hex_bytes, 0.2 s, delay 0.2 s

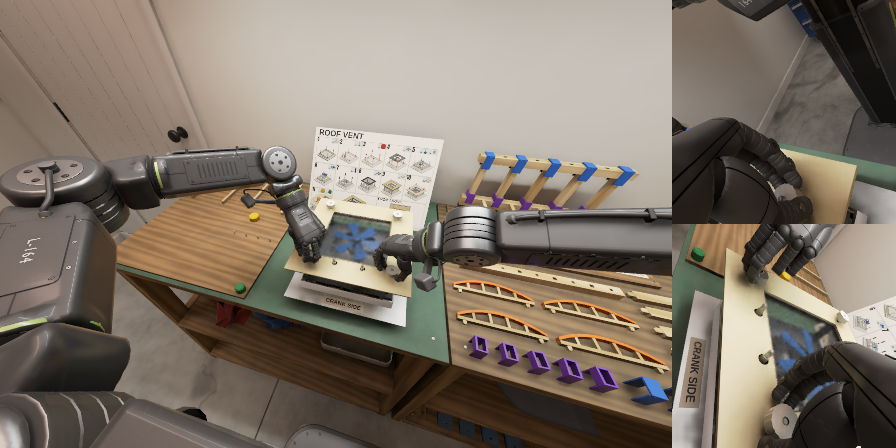R 116 399 284, 0 100 0, -64 0 77, 28, tips 11 19 103, 20 60 104, 5 60 105, -8 34 54, -18 33 49. L -68 396 328, 0 100 -1, -62 1 78, 11, tips 18 -27 103, 20 -47 104, 5 -55 105, -9 -36 47, -18 -35 43. Base. Camera 543, 0 68 74, 100 0 0

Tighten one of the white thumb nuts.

800800800800800800A218008008008008008008008008008008008008008008007F47F88047F77F72F3C087F883C8028087AF8077FF7C07FC8057F880C800800800800800800
